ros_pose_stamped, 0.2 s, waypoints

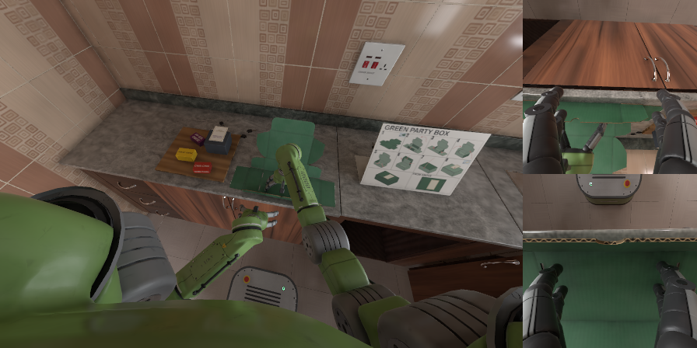R 520 4 907, 0 0 -100, -2 100 0, 126, tips 18 -74 146, 18 74 147, -18 74 147, -18 -74 146. L 355 83 956, 53 1 -85, -2 100 0, 126, tips 18 74 146, 18 -74 147, -18 -74 147, -18 74 147. Base. Head 12 56. Camera 101 16 1644, 54 12 -83, 21 -98 0
right_pose: {position: {x: 0.5203, y: 0.0044, z: 0.9069}, orientation: {x: 0.011, y: -1.000, z: 0.000, w: 0.002}}
right_gripper: {position: 0.1261}
right_thumb: {thumb_x: 0.0182, thumb_y: -0.0741, thumb_z: 0.1462}
right_index: {index_x: 0.0184, index_y: 0.0738, index_z: 0.1468}
right_middle: {middle_x: -0.0184, middle_y: 0.0741, middle_z: 0.1467}
right_ring: {ring_x: -0.0184, ring_y: -0.0739, ring_z: 0.1464}
left_pose: {position: {x: 0.3550, y: 0.0830, z: 0.9559}, orientation: {x: -0.010, y: 0.961, z: 0.002, w: 0.276}}
left_gripper: {position: 0.1261}
left_thumb: {thumb_x: 0.0185, thumb_y: 0.0741, thumb_z: 0.1464}
left_index: {index_x: 0.0184, index_y: -0.0741, index_z: 0.1469}
left_middle: {middle_x: -0.0184, middle_y: -0.0739, middle_z: 0.1466}
left_ring: {ring_x: -0.0184, ring_y: 0.0739, ring_z: 0.1466}
base: {forward: 0.0000, left: 0.0000, turn_left: 0.000}
head: {pan: 0.211, tilt: 0.979}

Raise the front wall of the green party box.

right_pose: {position: {x: 0.5380, y: 0.0034, z: 0.9072}, orientation: {x: 0.011, y: -1.000, z: -0.001, w: 0.000}}
right_thumb: {thumb_x: 0.0182, thumb_y: -0.0742, thumb_z: 0.1462}
right_index: {index_x: 0.0184, index_y: 0.0734, index_z: 0.1471}
right_middle: {middle_x: -0.0184, middle_y: 0.0733, middle_z: 0.1466}
right_ring: {ring_x: -0.0184, ring_y: -0.0737, ring_z: 0.1468}
left_pose: {position: {x: 0.3553, y: 0.0830, z: 0.9557}, orientation: {x: -0.010, y: 0.961, z: 0.001, w: 0.276}}
left_thumb: {thumb_x: 0.0184, thumb_y: 0.0740, thumb_z: 0.1465}
left_index: {index_x: 0.0184, index_y: -0.0747, index_z: 0.1466}
left_middle: {middle_x: -0.0184, middle_y: -0.0738, middle_z: 0.1466}
left_ring: {ring_x: -0.0184, ring_y: 0.0738, ring_z: 0.1466}
base: {forward: -0.0146, left: 0.0000, turn_left: 0.002}
head: {pan: 0.208, tilt: 0.979}
